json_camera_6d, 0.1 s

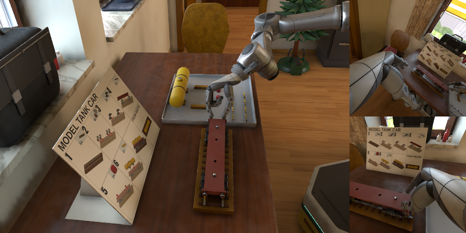R 145 -9 1036, -7 100 5, -98 -8 16, 14, tips 15 29 134, 17 70 135, 7 47 80, -11 43 71. L 455 33 634, -45 9 89, 75 -50 43, 104, tips 9 10 133, 25 -112 135, 6 -113 135, -11 -113 131. Base. Camera 707, -5 -81 -58
{"right": {"position": [0.145, -0.009, 1.036], "rotation": [-0.162, 0.033, -0.986, -0.984, -0.081, 0.159], "gripper": 0.014, "thumb": [0.015, 0.029, 0.134], "index": [0.017, 0.070, 0.135], "middle": [0.007, 0.047, 0.080], "ring": [-0.011, 0.043, 0.071]}, "left": {"position": [0.455, 0.033, 0.634], "rotation": [-0.482, -0.862, -0.155, 0.755, -0.498, 0.427], "gripper": 0.104, "thumb": [0.009, 0.010, 0.133], "index": [0.025, -0.112, 0.135], "middle": [0.006, -0.113, 0.135], "ring": [-0.011, -0.113, 0.131]}, "base": [0.000, 0.000, 0.000]}

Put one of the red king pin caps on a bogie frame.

{"right": {"position": [0.153, -0.040, 1.080], "rotation": [-0.164, 0.006, -0.986, -0.984, -0.077, 0.163], "gripper": 0.014, "thumb": [0.014, 0.030, 0.134], "index": [0.016, 0.072, 0.135], "middle": [0.007, 0.047, 0.080], "ring": [-0.011, 0.044, 0.072]}, "left": {"position": [0.454, 0.033, 0.634], "rotation": [-0.483, -0.862, -0.153, 0.754, -0.498, 0.428], "gripper": 0.104, "thumb": [0.009, 0.010, 0.133], "index": [0.025, -0.112, 0.135], "middle": [0.006, -0.113, 0.135], "ring": [-0.011, -0.113, 0.131]}, "base": [0.000, 0.000, 0.000]}
